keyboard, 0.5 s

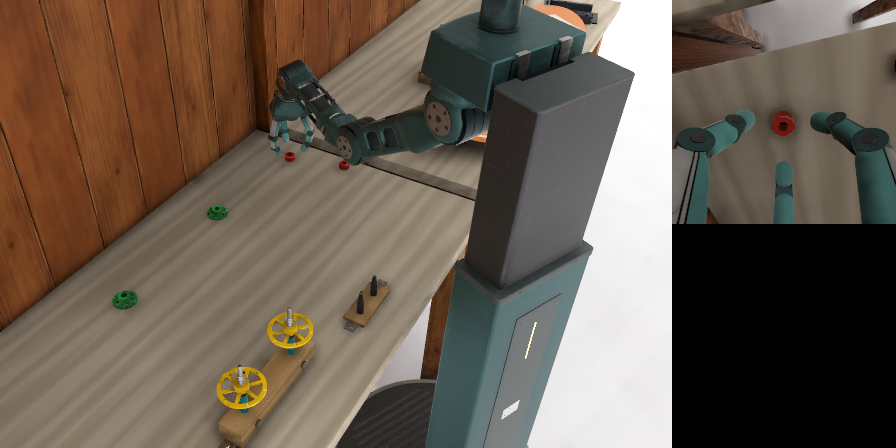R -109 1003 1560, 0 100 0, 31 0 -95, 62, tips 0 -41 158, 33 19 156, -33 19 156. Base. Camera 1855, 1 63 77, 100 -1 0

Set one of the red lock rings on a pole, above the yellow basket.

> f4 x21 thumb 0 9 -4 index -3 -2 -1 middle 3 -2 -1
